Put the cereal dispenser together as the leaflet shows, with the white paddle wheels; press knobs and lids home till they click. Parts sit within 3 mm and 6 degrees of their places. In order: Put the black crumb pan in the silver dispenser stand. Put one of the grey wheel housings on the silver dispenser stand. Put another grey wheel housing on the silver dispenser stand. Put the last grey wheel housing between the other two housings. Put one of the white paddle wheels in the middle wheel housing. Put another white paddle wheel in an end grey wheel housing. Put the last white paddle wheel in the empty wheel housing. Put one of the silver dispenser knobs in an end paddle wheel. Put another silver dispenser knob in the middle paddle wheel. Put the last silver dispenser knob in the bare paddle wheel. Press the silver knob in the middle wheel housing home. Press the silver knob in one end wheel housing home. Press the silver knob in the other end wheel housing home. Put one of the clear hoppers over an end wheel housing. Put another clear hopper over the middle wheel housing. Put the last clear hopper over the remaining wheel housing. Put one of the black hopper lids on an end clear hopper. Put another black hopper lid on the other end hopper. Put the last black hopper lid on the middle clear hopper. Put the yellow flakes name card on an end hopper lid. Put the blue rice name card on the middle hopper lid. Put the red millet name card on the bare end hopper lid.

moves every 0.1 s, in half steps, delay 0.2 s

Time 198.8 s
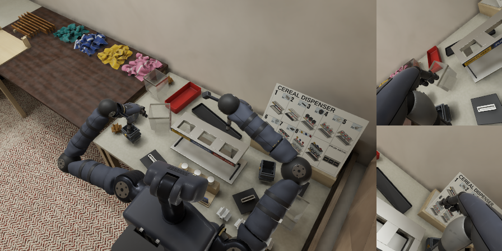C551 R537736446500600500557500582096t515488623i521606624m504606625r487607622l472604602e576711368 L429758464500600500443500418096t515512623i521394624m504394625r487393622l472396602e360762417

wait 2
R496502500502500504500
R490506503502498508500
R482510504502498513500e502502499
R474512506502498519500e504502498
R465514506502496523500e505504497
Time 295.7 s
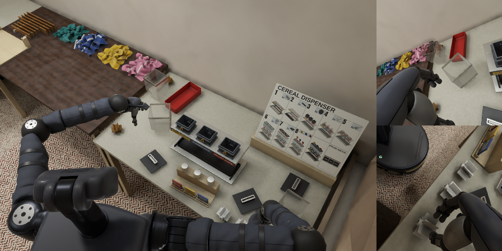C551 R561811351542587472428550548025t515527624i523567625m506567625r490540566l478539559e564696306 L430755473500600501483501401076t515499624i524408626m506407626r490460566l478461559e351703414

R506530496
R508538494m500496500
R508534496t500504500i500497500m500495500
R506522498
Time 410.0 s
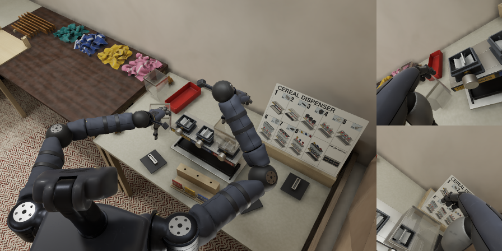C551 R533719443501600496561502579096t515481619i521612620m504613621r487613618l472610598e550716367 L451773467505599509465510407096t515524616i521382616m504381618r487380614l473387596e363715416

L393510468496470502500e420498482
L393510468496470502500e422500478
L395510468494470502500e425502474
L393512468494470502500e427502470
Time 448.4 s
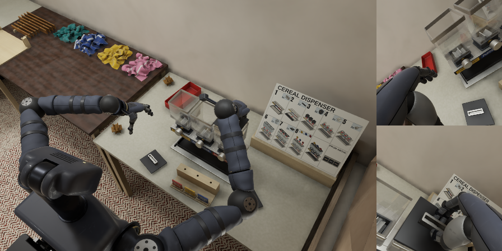C551 R534733442499600510562493578013t515532624i523559625m506560625r490543556l478542550e531720345 L435751458504600495439498421096t515518620i521387620m504388622r487386618l472390598e337707445

R501500497494500501500
R499502503491500500500
R498504505488500499500
R497504504490500498500
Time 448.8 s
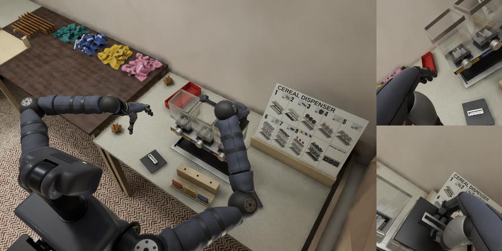C551 R534733441499600506562496579013t515532624i523559625m506560625r490543556l478542550e530719346 L435751458504600495439498421096t515518620i521387620m504388622r487386618l472390598e337707445

R499504503
R501508502
R500510500
R500510500
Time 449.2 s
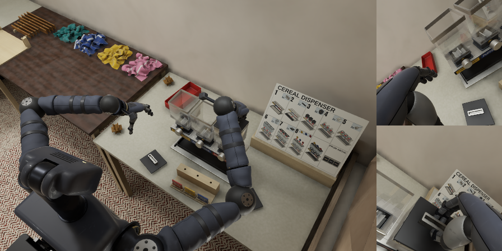C551 R534735442500600501562499579013t515532624i523560625m506560625r490543556l478542550e529718348 L435751458504600495439498421096t515518620i521387620m504388622r487386618l472390598e337707445

R500514500
R500518500
R500522500
R500526500
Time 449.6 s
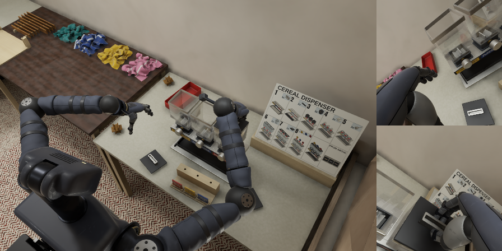C551 R534735442500600502562498579012t515532624i523560625m506560625r490543556l478542550e529719348 L435751457504600495439498421096t515518620i521387620m504388622r487386618l472390598e337707445

R500530500
R500534500
R500538500
R500542500
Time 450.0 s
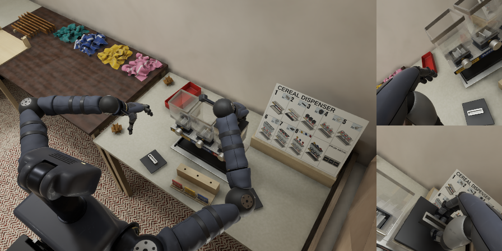C551 R534736442500600503562497579012t514533624i523560625m506560625r490543556l478542550e529720348 L435751457504600495439498421096t515518620i521387620m504388622r487386618l472390598e337707445

R500546500
R500550500
R504504505500500500500
hold
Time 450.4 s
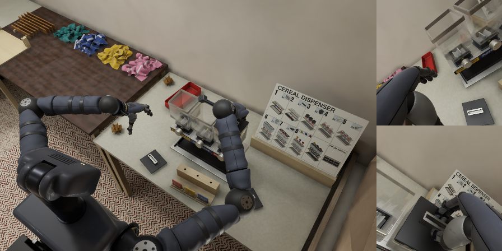C551 R534736442501600504562496579012t514533624i523560625m506560624r490543556l478542550e529720347 L435751457504600495439498421096t515518620i521387620m504388622r487386618l472390598e337707445

hold
R500508500498500501500
R500508500
hold
